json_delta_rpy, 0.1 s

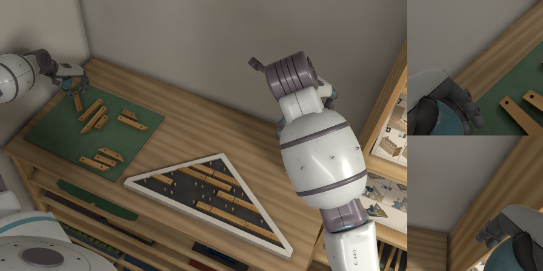R 716 60 568, 0 0 -100, 100 0 0, 119, tips 21 -14 152, 30 130 154, 6 130 155. L 495 955 65, -1 0 -100, -98 -19 1, 25, tips 21 -35 153, 34 -81 154, 9 -81 155. Base. Camera 54 -342 1391, 41 48 -78, 78 -62 3

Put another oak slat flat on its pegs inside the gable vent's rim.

{"left": {"position": {"x": -3.1, "y": -0.8, "z": -1.0}, "grip": 0.29, "thumb": {"thumb_x": -0.1, "thumb_y": 3.5, "thumb_z": 0.0}, "index": {"index_x": 0.0, "index_y": -3.5, "index_z": 0.0}, "middle": {"middle_x": 0.0, "middle_y": -3.5, "middle_z": -0.5}}}
